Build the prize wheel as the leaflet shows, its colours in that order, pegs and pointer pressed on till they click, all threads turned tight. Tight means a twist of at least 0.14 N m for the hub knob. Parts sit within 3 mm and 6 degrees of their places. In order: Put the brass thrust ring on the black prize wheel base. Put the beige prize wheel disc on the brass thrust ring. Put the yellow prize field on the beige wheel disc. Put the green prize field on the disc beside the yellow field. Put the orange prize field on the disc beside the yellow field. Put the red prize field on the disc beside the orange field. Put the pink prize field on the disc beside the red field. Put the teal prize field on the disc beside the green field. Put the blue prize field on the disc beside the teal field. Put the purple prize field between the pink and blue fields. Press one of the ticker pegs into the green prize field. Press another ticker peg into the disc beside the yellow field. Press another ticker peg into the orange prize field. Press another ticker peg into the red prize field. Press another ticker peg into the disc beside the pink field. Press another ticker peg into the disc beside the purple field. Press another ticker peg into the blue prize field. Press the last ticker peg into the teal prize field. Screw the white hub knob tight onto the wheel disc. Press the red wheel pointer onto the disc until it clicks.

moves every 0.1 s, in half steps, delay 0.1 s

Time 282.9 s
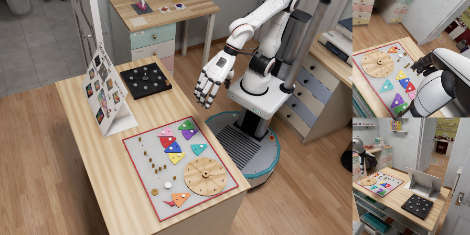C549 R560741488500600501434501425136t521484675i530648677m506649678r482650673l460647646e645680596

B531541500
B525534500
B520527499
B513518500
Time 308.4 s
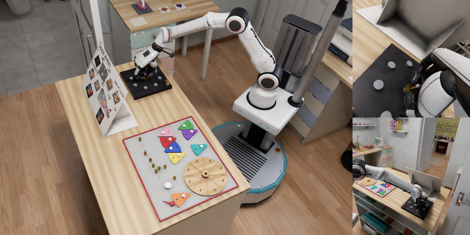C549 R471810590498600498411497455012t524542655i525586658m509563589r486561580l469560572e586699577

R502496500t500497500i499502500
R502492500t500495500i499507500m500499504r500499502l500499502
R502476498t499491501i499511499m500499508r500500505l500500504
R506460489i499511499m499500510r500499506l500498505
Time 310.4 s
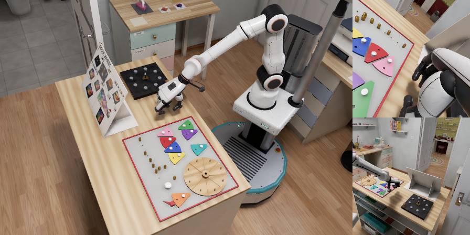C549 R508803515497600499411497455026t524533655i524599657m509562605r486557594l469555584e619680552

R546498411
R543498416
R538496419
R538496423
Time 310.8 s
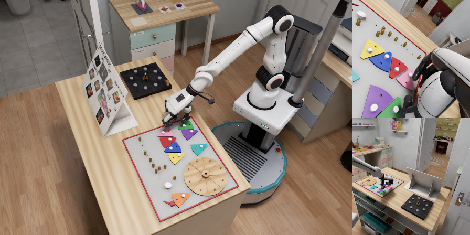C549 R518803496497600500411497454026t524533655i524599657m509562605r486557594l469555584e624680549

R537498427
R539498426496498497500
R540500424
R543500418498500500500
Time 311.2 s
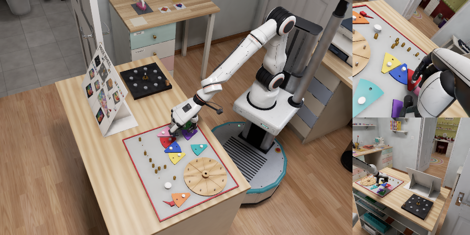C549 R526803480497600499411497454026t524533655i524599657m509562605r486557594l469555584e625680547

R546500411
R549500405
R549500403
R549500405
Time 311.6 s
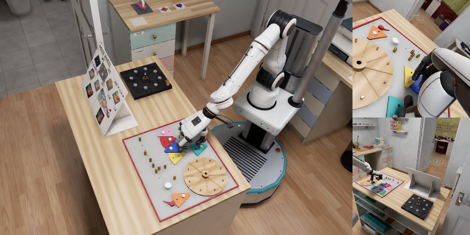C549 R537803458497600499411497454026t524533655i524599657m509562605r486557594l469555584e624681539

R551500405
R548500411
R543500414498498498500
R537508429
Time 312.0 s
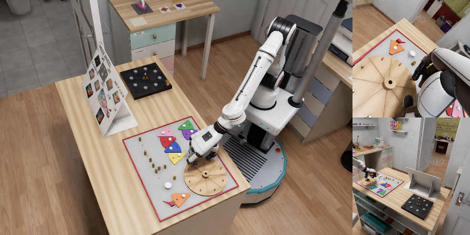C549 R546803439497600499411497454026t524533655i524599657m509562605r486557594l469555584e623682532

R524520457
R512522480
R503512494
hold
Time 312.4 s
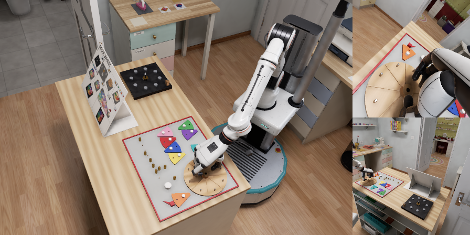C549 R550807430497600499411497454026t524533655i524599657m509562605r486557594l469555584e622685525

hold
hold
hold
hold
R499498506
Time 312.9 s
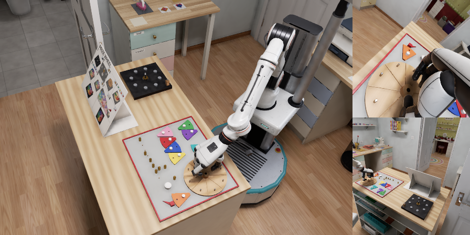C549 R550807430498600499411497454026t524533655i524599657m509562605r486557594l469555584e622685525

hold
hold
hold
R500508502500504500500
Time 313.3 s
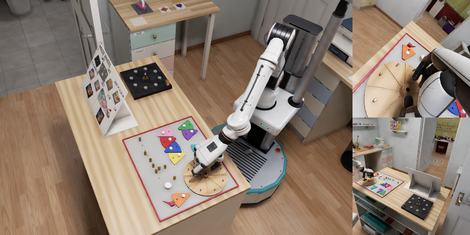C549 R550807431498600499411497454026t524533655i524599657m509562605r486557594l469555584e622685525

R500518502500506500500
R502526502
R500526502
R497520504
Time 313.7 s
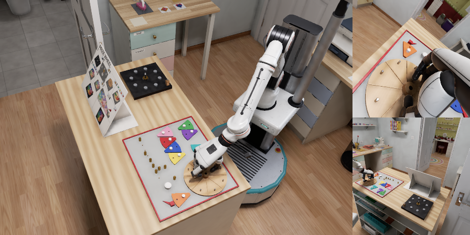C549 R550812431498600499410497456026t524533655i524599657m509562605r486557594l469555584e620687522

R495512505
R495502503
hold
hold
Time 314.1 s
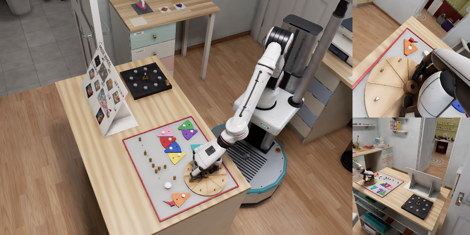C549 R549814431498600499410497456026t524533655i524599657m509562605r486557594l469555584e620687521

hold
R500500502
R500502502
hold
Rt500501500i500501500
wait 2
R502498502t500506500i500495500
R504494503
hold
Rt500503500i500495500
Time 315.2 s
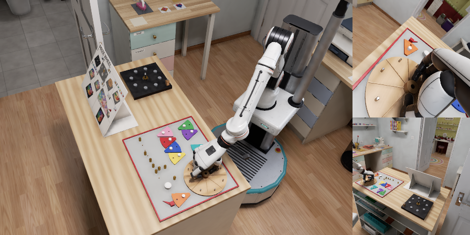C549 R550814431498600499410497456019t524538655i524595657m509562605r486557594l469555584e620687522

Ri500495500
Rt500499500i501495500
Ri500499500
Rt500503499i501496498m500500499r500500498l501500499
Rt500508497i501492496m500500495r500500496l501501496
Rt500506498i501494497r500500496
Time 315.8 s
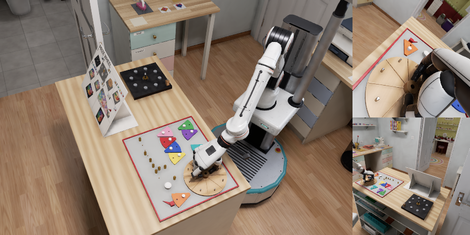C549 R550814431498600499410497456017t524538655i525591657m509561605r486557593l470555584e620687522

Rm500500495r500500496l501501496
Rt500505498m500500496r500500496l501501497
Rt500503499i500496499m500500496r500500496l501501497
R500492502m500500496r500501496l500501497
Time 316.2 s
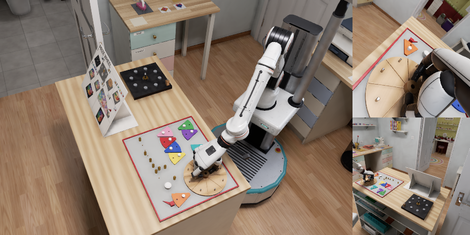C549 R550814431498600499410497456015t524539654i525590656m509562599r486557588l470557579e620687522

R500486502m500500496r500501496l500501497
R502476502t501506498i501494498m500500496r500501496l500501497
R502466502m500500496r499501496l500501497
R499454504t500508498i501493498m500501497r499501497l500501497
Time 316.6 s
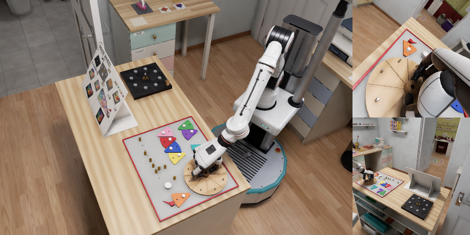C549 R550810431497600499410497456015t524539654i525590656m509562593r486558583l470558575e621686524

R496448511t500509497i501492497m500501497r499502498
R484438532t501510497i502491497m500502498
R472432554t501511496i502490496r500502499
R462444577t501513495i502489495r500502499
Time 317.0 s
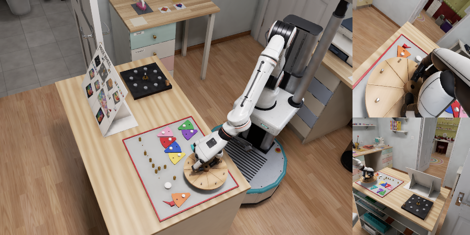C549 R548800434497600499410497456016t524539655i525590657m509563590r486559580l469559572e624683530

R456462592i502488495
R452480599
R453488597
R452494601
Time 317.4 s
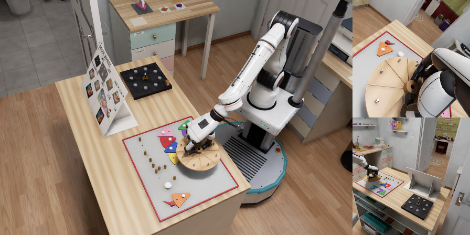C549 R539792452498600498410497456016t524539655i525589656m509564589r486561579l469559572e628680542

R452496599
R452498601502502502500
R452498601
R452496599
